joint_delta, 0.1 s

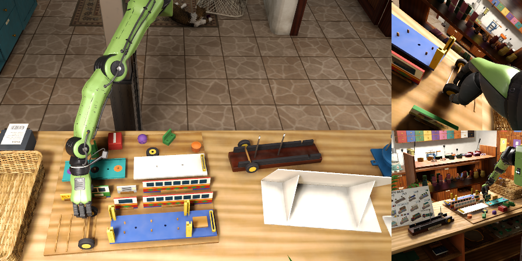R joints -52 53 19 22 125, -147 -766 61, -1 -1 -100, 7 -100 0, 29, tips 15 25 125, 21 69 125, 4 69 125, -12 70 122. Torso joints 866. Base. Camera 155 -1470 1172, 5 70 -72, 100 -3 4

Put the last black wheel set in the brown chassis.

R499500500501501489t500507500i500495500m500495500r500495500 B500500500
